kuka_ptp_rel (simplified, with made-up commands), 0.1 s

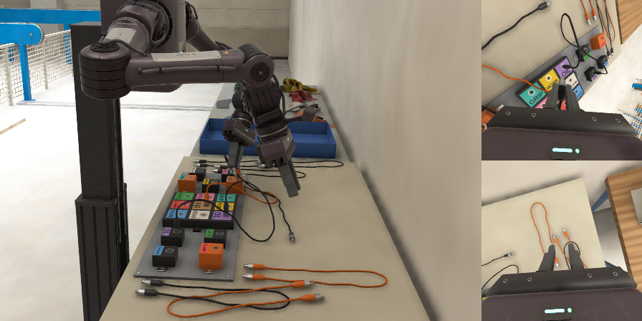R joints -15 78 12 116 -72 -23 -63, 442 -418 251, 37 -6 -93, -17 -99 0, 25. L joints 35 51 -69 121 -58 -13 -75, 283 30 155, -12 -56 -82, -53 -66 53, 14. Torso joints 927. Base. Camera 385 -1541 670, -5 95 -31, 100 6 2

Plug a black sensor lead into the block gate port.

L: PTP_REL {A1 0.95, A2 -1.73, A3 -0.27, A4 -0.09, A5 -4.85, A6 0.50, A7 9.74}
L: GRIP(0.0)
